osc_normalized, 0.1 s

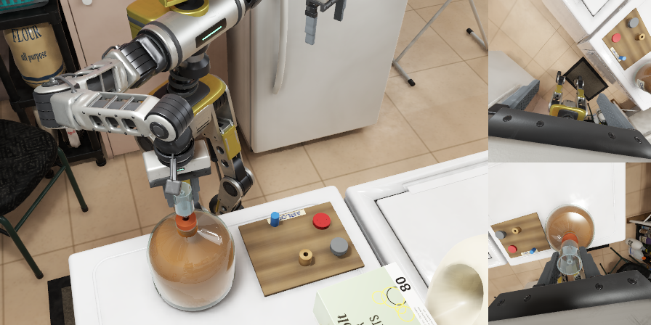R 423 -438 299, 0 0 -100, -57 -82 0, 37. L 395 83 393, 0 0 -100, 0 -100 0, 110. Camera 903 -835 1085, -42 51 -75, 78 63 -1

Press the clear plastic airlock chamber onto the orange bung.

[0.000, 0.000, -0.020, 0.000, 0.000, 0.000, 0.51, 0.000, 0.000, 0.000, 0.000, 0.000, 0.000, -1.00]
